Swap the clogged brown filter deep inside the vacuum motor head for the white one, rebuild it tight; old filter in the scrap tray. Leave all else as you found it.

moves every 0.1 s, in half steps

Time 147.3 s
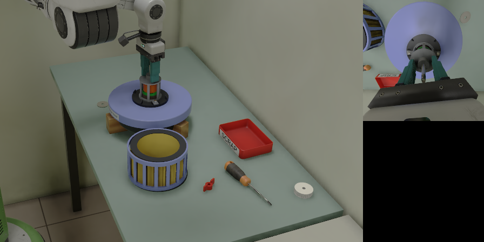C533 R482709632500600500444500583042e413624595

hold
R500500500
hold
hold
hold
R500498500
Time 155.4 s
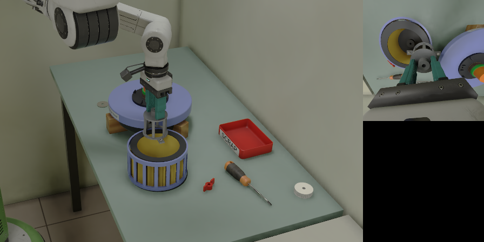C533 R488710580500600500444500583038e412625595

hold
hold
R500480500500500500521
R499460504499502502500
R497446522496514505500
R495440542493532510500
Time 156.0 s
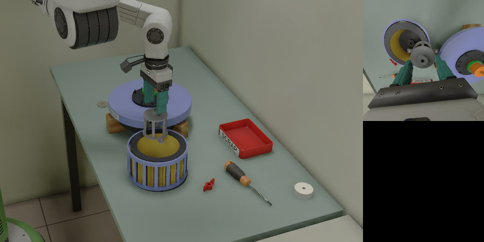C533 R488703582498600499447500585059e412619595

R490440566492550518500
R488448586492564525500
R486458598493570529500
R484464604497574530500e559444520
R486470607503576532500e564444518
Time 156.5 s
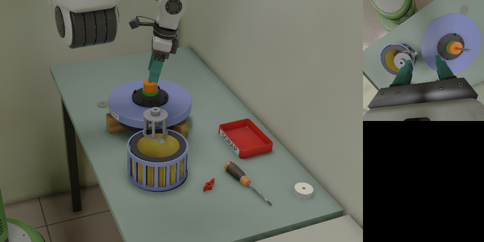C533 R485690605475597501502500600059e423603600

R486478611507578531500e558456514
R487490609510574528500e550468509
R490504600513568525500
R496528568511548518500
R498552535506524508500
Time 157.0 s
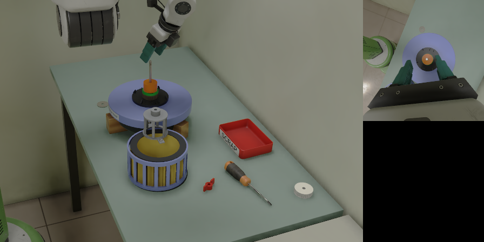C533 R482689631461587529559500581059e435596603

R498580512503510503500
R499596502
R501596498
R500584500
R500558500e514534502
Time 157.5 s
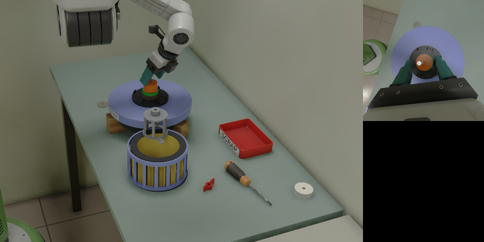C533 R482712632460586531563500578059e439613605

R501534498
R500514500
R500506500
hold
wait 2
R500498500
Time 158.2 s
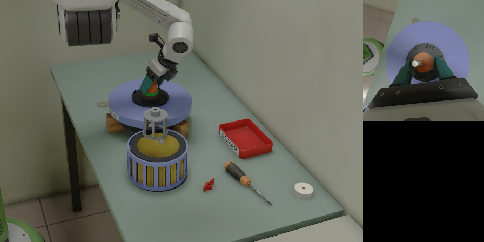C533 R482717632461586531563500578059e441615605

Re494504500
R500498500e492508500
Re492508500
Re494506500
Re494510498
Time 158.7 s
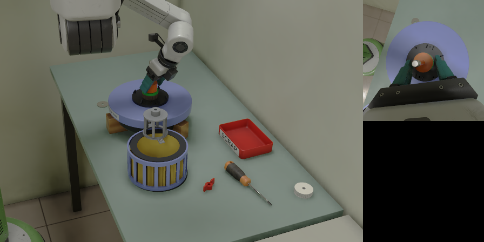C533 R482717632461586532563500578059e439617605

R500500500
hold
hold
hold
hold
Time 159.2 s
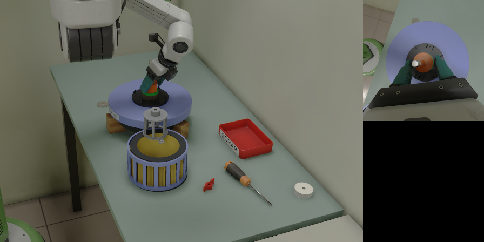C533 R482717632461586531563500578059e439618605

hold
R500500500500500500481
hold
hold
hold
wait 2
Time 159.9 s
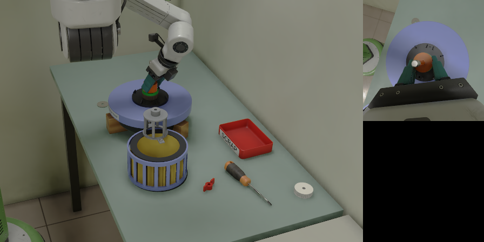C533 R482717632461586531563500578043e439618605

R500490500500500500495
R500472500500500500495
R500450500
R500434500
R500426500
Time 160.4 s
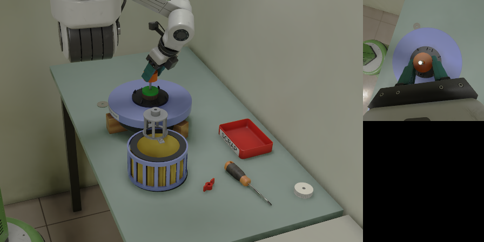C533 R482705632461586532563500578042e437611604

R498424499
R500424500e491444489
R502428501
R518444502
R544470507
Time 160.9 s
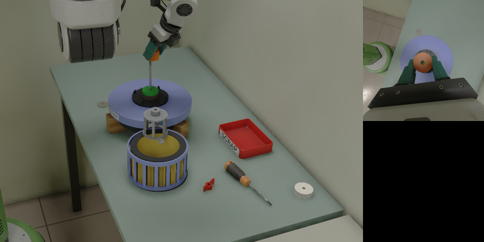C533 R485688633461587531563500578042e435599602

R570500511
R588526515
R594546515e589548517
R590558513e591552512
R584566514e584560505
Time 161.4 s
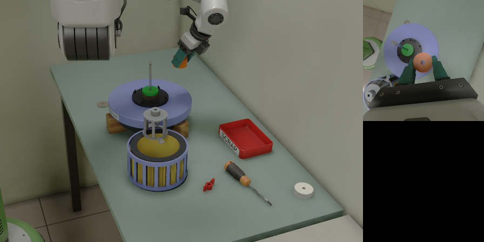C533 R508697636460586531563501578042e456609606

R578576512e584564499
R570582509
R562586509
R553592510
R548598509
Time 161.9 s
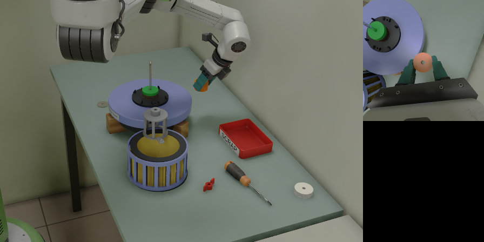C533 R525721639460586531562501578042e477628603

R538602506e561574471
R528604505e554574467
R520598504e547572464
R510588503e534564466
R504564501
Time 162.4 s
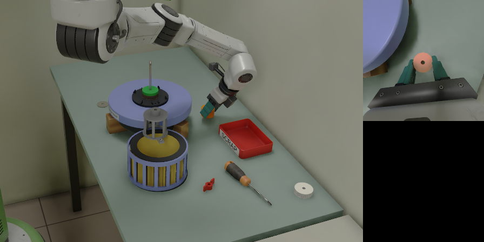C533 R531746640460586531563501578042e491647594

R499540502
R499518502
R500508500
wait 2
R500500500500500500513
hold
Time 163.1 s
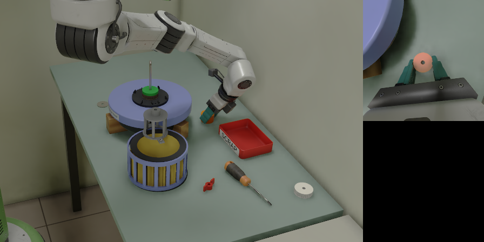C533 R531750640461586531563500578042e493652592

hold
hold
hold
hold
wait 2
R500482500500500500511
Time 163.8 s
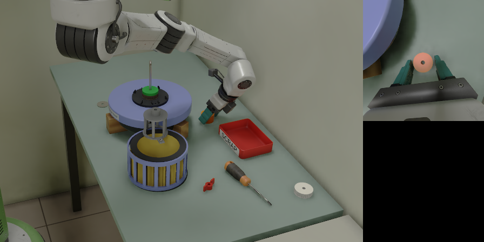C533 R531750640461586531563500578055e493652592

R500458500
R497430501
R494412498
R488400498e458424533
R480398498e455418530
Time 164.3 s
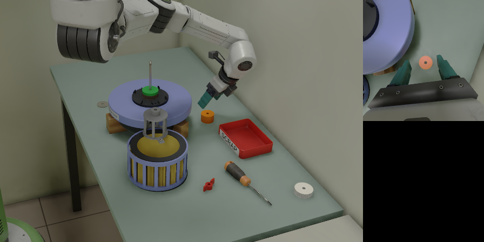C533 R530731640461586532563500578066e485638599

R470400497e450418526
R460402494
R452406493
R445412493
R436418490
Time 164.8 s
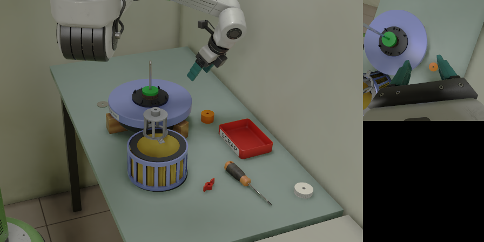C533 R519705638461586532563500578066e469618605

R428422490e422432503
R421430490e417436497
R418438489e419440491
R409450488e410448487
R407464490e411456483
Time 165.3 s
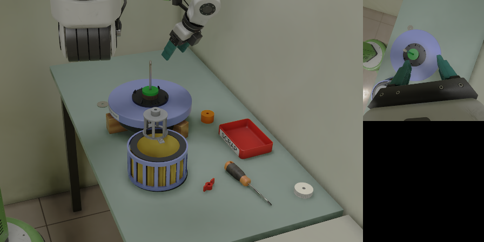C533 R497687635461586532563500578066e446601604

R411490489e424472482
R426518489
R454550494
R480578498
R496596499
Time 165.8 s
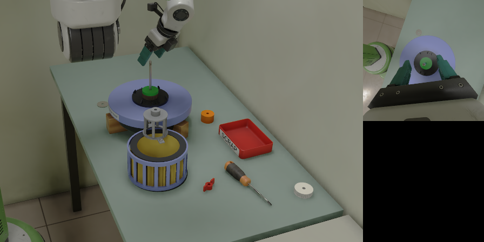C533 R481695633461586531563500578066e434603602

R500602500
R500596500e518562510
R500582500
R500556500
R501534498
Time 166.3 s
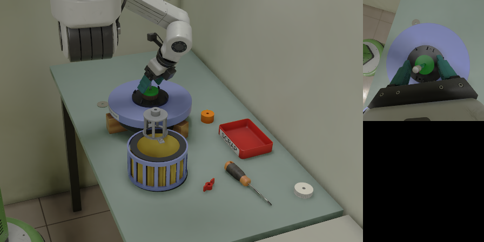C533 R481718633460586531563500578066e438619605

R501514498
R500504500
hold
hold
R500498500501500498475
hold
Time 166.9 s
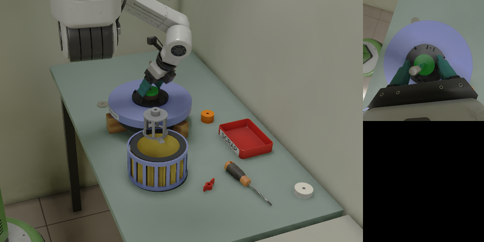C533 R481720633461587532563500578066e438620605

R500500500500500500500
hold
hold
hold
R498496499
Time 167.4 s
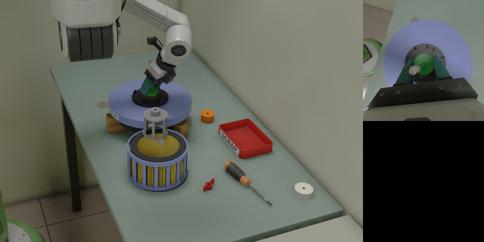C533 R481720633461587532563500578048e438620605

R500480500
R500460500500500500490
R497440501
R497428501
R500416500e492440493
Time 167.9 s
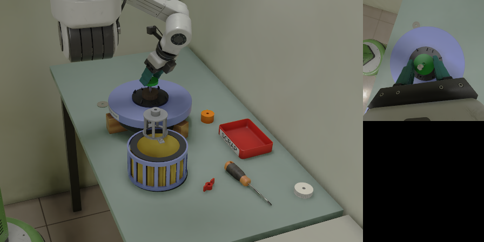C533 R481709633462587531563499578048e435613604

R500414500e494440492
R500416500e493444489
R501422498e491452489
R512434487e502460492
R528450471e520468498
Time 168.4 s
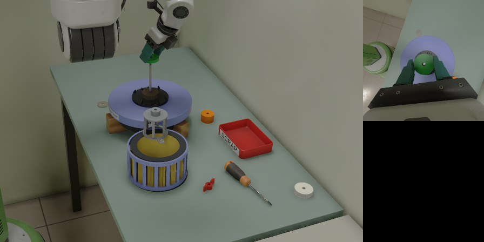C533 R482689632461587532563499578048e433599601

R549478450e538488506
R564506436e561508513
R568528429e571524516
R568542431
R562554436
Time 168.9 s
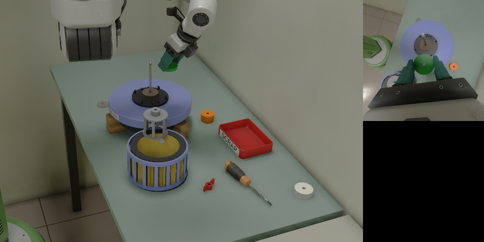C533 R498691616461586532563500578048e448602604

R558564441
R552574447
R547582452e566564502
R540588460e561566498
R534594466e557568493
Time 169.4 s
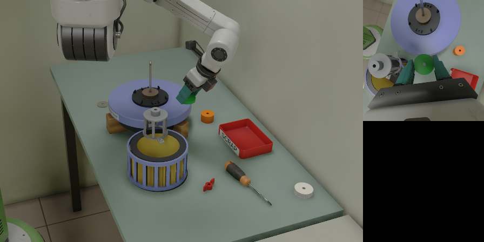C533 R511711602461586532563500578048e467619606

R525598472
R522600477
R516602484
R510600488500500500500
R506588494
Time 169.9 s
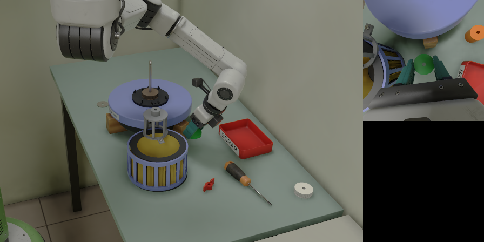C533 R517739597461586531563500578048e477639601

R503570499
R502546501
R500526500
R500512500
Re504496501
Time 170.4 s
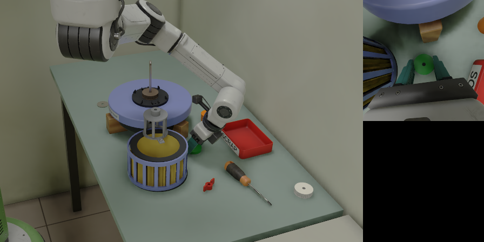C533 R517750597461586532563500578048e479647598

hold
hold
R500498500500500500515
hold
hold
R500500500
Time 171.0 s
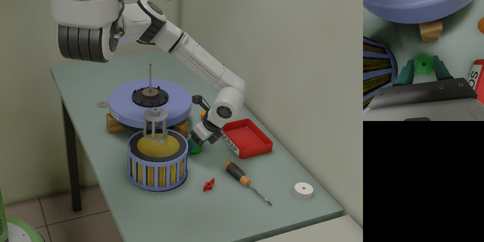C533 R517750597461587532563500578055e480647599

hold
hold
hold
hold
R500480500
R500456500
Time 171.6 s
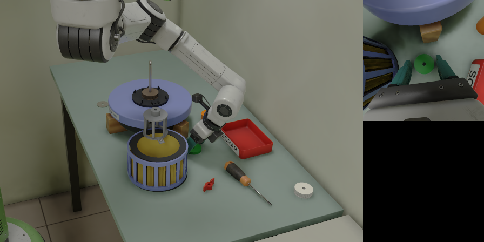C533 R517747597461587532563500578063e480646599

R497428503
R494408505
R491396510e473424521
R485394514e467418519
R479396521e457422516
